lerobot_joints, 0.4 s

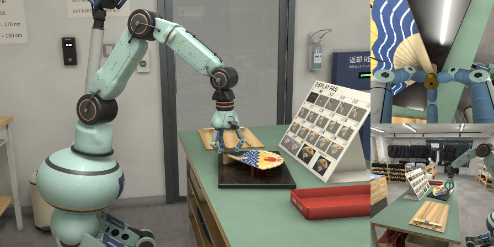R joints 34 20 98 8 52 167, 402 -273 63, 1 0 -100, -91 42 -1, 19, tips 0 -19 132, 14 9 131, -15 9 131. Torso joints 163. Base. Camera 110 -1499 452, 12 97 -22, 99 -13 -3
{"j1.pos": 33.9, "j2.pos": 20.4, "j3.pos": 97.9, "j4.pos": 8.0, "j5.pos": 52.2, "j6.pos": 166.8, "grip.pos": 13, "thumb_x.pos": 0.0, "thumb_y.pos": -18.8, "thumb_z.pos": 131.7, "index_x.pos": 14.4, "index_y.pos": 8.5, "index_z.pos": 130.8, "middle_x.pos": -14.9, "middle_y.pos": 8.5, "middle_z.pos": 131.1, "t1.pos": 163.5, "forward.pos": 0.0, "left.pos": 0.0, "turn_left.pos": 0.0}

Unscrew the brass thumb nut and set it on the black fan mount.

{"j1.pos": 33.9, "j2.pos": 20.5, "j3.pos": 97.7, "j4.pos": 7.7, "j5.pos": 52.4, "j6.pos": 121.3, "grip.pos": 2, "thumb_x.pos": 0.0, "thumb_y.pos": -12.8, "thumb_z.pos": 128.7, "index_x.pos": 7.4, "index_y.pos": 4.5, "index_z.pos": 126.8, "middle_x.pos": -7.9, "middle_y.pos": 4.5, "middle_z.pos": 127.1, "t1.pos": 163.5, "forward.pos": -0.1, "left.pos": 0.0, "turn_left.pos": 0.0}
